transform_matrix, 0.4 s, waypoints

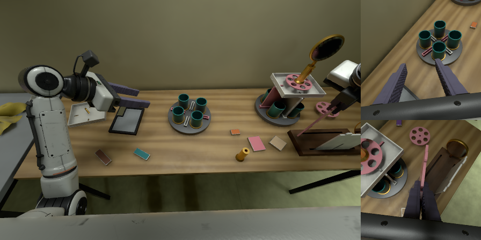R 428 -497 206, 23 -44 -87, -88 -48 1, 5. L 511 128 184, 46 -57 -68, -78 -62 0, 62. Base. Camera 143 -2 561, 58 -2 -81, -3 -100 0
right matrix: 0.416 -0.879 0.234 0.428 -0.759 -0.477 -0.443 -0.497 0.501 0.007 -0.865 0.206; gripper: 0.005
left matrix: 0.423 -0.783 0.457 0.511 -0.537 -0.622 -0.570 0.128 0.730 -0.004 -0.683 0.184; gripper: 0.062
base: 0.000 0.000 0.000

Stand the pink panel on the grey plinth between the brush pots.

right matrix: 0.710 -0.594 0.378 0.426 -0.518 -0.805 -0.290 -0.412 0.477 0.010 -0.879 0.239; gripper: 0.000
left matrix: 0.423 -0.783 0.457 0.510 -0.537 -0.622 -0.570 0.128 0.730 -0.005 -0.683 0.184
